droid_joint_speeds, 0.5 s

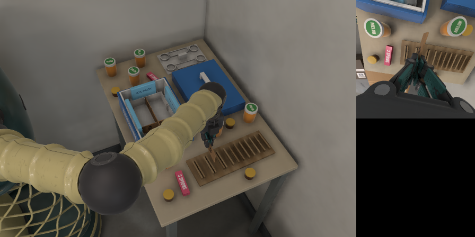R joints 137 53 29 105 -68 -65 -44, 709 -416 164, 1 -1 -100, 98 -21 1, 2. Torso joints 596. Base. Camera 278 -939 1161, 31 52 -79, 86 -51 0

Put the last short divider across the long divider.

[0.11, -0.32, 0.00, 0.24, 0.18, 0.18, 1.40, 1.00, 0.000, 0.000, 0.000, 0.000]
